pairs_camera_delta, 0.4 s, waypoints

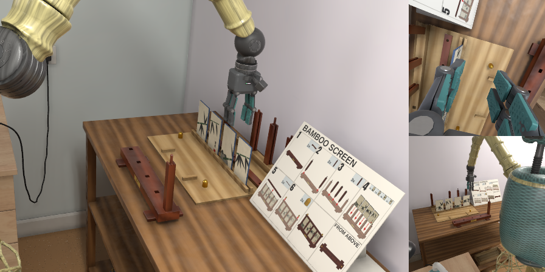R 101 -57 1514, -12 90 42, -91 7 -40, 46. Base. Camera 849, 10 -90 -43

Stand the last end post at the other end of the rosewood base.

position x=+113 y=-40 z=+110 rotation rx=+0.3 ry=+0.2 rz=-0.5
